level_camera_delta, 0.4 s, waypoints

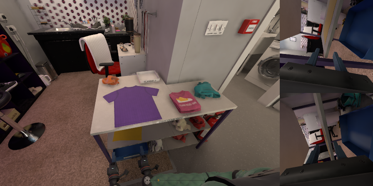R 11 863 328, -20 14 97, 3 99 -14, 46. L -195 863 284, -21 14 97, 3 99 -14, 45. Base. Head -12 40. Camera 1315, 0 64 76, 100 0 0

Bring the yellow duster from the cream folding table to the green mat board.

R499500500500500500500 L500499499499500500500 B500488500 E501500
